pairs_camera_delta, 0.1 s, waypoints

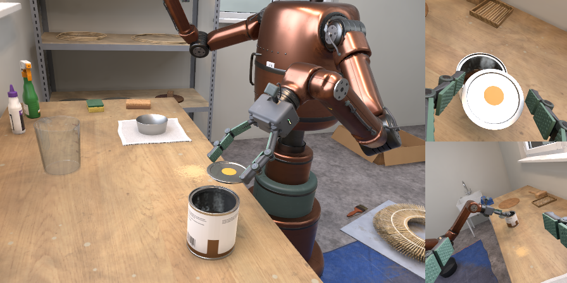R -82 -525 1238, 18 57 -80, -98 9 -16, 138. L 38 51 749, -66 73 -18, -60 -36 72, 102. Camera 1391, 6 -91 -40

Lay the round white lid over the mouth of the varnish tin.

R: position x=+0 y=+0 z=+0 rotation rx=+0.1 ry=+0.0 rz=+0.0 | L: position x=-25 y=+26 z=-38 grip=-12
